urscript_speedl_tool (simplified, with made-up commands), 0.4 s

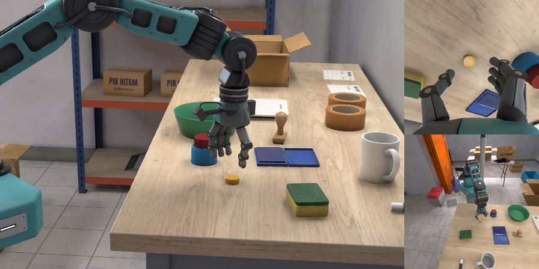R 69 495 1339, -1 100 0, -56 -1 83, 60, tips 0 -38 121, 19 37 123, 0 37 123, -19 36 123. Camera 554, 0 32 95, 100 -1 0

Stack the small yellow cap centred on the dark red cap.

speedl(in_tool([0.003, -0.012, 0.028, 0.00, 0.00, 0.00]), a=5)
rq_move(110)
set_thumb([0.000, 0.000, 0.000])
set_index([0.000, 0.000, 0.000])
set_middle([0.000, 0.000, 0.000])
set_ring([0.000, 0.000, 0.000])
